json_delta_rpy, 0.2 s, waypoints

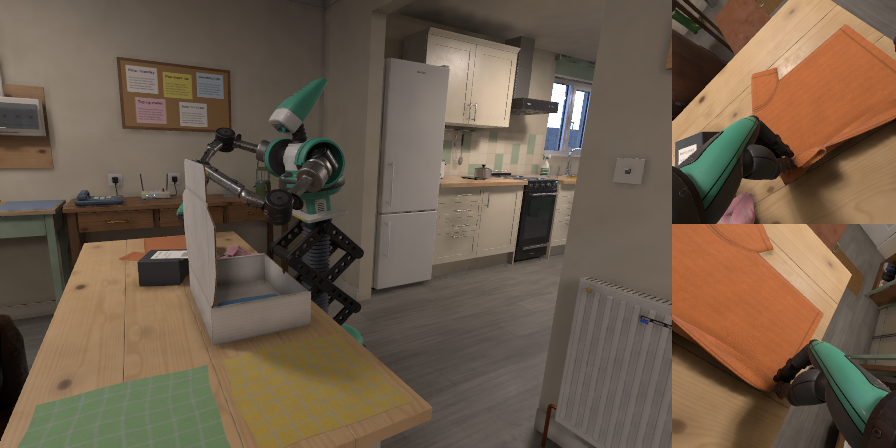R 487 -116 840, -42 -1 -91, 91 0 -42, 0, tips 14 40 125, 23 50 126, 6 52 126, -12 47 122, -28 49 109. L 500 116 893, -43 0 -90, -90 0 43, 0, tips 15 -40 126, 22 -52 126, 2 -48 125, -12 -47 122, -27 -49 109. Base. Camera 688 1524 1205, -46 -86 -21, -88 47 3

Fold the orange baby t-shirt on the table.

{"right": {"position": {"x": 2.7, "y": 0.8, "z": -2.0}, "rotation": {"roll": -0.1, "pitch": 2.0, "yaw": 0.0}, "thumb": {"thumb_x": 6.3, "thumb_y": 38.3, "thumb_z": -21.8}, "index": {"index_x": -4.5, "index_y": -21.8, "index_z": -11.0}, "middle": {"middle_x": -1.3, "middle_y": -13.0, "middle_z": -6.8}, "ring": {"ring_x": 0.0, "ring_y": 0.9, "ring_z": 0.0}, "little": {"little_x": 0.5, "little_y": 0.3, "little_z": 0.0}}, "left": {"position": {"x": 11.2, "y": -0.3, "z": -5.0}, "rotation": {"roll": -0.1, "pitch": 2.0, "yaw": 0.0}, "thumb": {"thumb_x": 5.8, "thumb_y": -41.6, "thumb_z": -22.5}, "index": {"index_x": -3.1, "index_y": 24.4, "index_z": -11.2}, "middle": {"middle_x": 2.7, "middle_y": 8.2, "middle_z": -4.7}, "ring": {"ring_x": 0.0, "ring_y": -0.3, "ring_z": 0.0}, "little": {"little_x": -0.4, "little_y": -0.7, "little_z": 0.0}}, "base": {"forward": 0.1, "left": -0.6, "turn_left": 0.0}}
